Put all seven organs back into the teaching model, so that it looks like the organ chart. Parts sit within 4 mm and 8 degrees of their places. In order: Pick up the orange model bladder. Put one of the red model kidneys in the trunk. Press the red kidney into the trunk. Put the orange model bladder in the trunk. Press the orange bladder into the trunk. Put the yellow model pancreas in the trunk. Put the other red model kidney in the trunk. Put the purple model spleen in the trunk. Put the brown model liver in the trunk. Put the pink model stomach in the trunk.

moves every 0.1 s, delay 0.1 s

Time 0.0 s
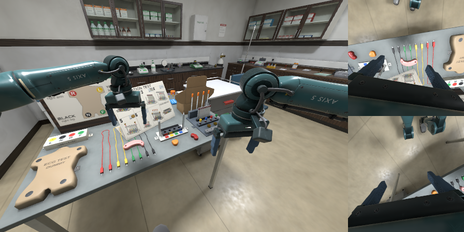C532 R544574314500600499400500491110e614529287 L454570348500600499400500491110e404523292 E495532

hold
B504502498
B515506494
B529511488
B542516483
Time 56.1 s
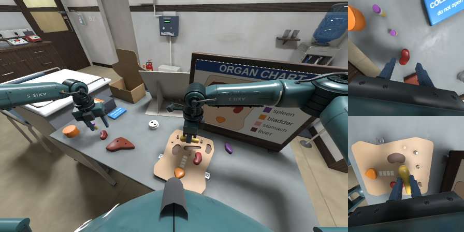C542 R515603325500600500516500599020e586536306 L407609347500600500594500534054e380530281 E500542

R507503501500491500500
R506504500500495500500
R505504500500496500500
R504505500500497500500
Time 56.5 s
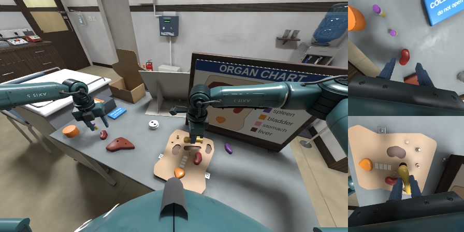C542 R518604325500600500503500600020e589536305 L407609347500600500594500534054e380530281 E500542

R503506500500497500500e499498500
R502507500500496500500e500500500
R500506500500497500500
R500504500500498500500
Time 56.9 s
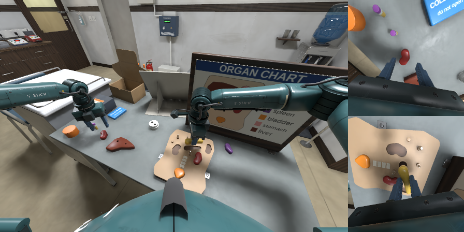C542 R519607325500600500497500600020e590537304 L407609347500600500594500534054e380530281 E500542

hold
hold
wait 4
R500503500 L500503500
R500505500 L500506499
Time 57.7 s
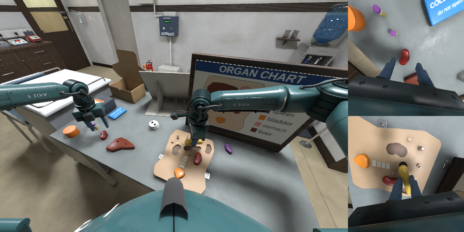C542 R519608325500600500496500600020e590538304 L407609347500600500594500534054e380530281 E500542

R499507499 L500507499
R499507499 L500507499
R500507499 L499507499
R500506500500499500500 L499507499
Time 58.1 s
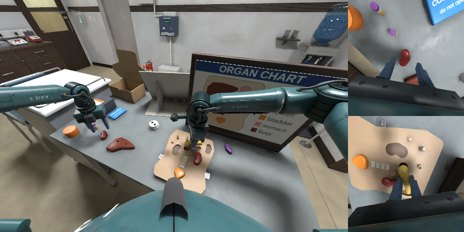C542 R519611325500600500496500600020e590539304 L407612347500600500594500534054e380531282 E500542

R500506500 L499507499
R500506500 L500508499
R500507500 L500508500
R500507500 L500507500
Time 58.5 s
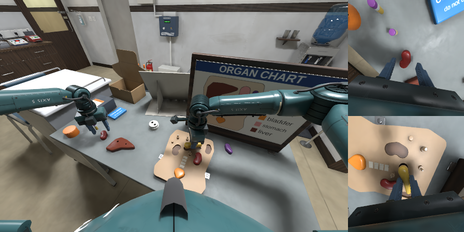C542 R519613325500600500495500600020e589540305 L407615347500600500594500534054e380532282 E500542

R500507500 L500506500
R500506500 L500507499
R500506500 L500507500
R500506500 L500507500
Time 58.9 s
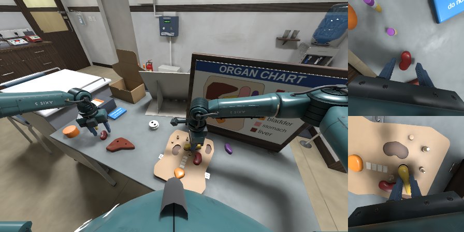C542 R519616325500600500495500600020e589542305 L407618347500600500594500534054e381533282 E500542

R500507500 L500507500
R500506500 L500507500
R500504500
hold
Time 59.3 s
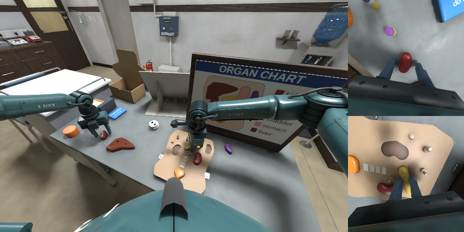C542 R519619325500600500495500600020e589543305 L407621347500600500594500534054e381535283 E500542

hold
L500501500500500500474
hold
hold
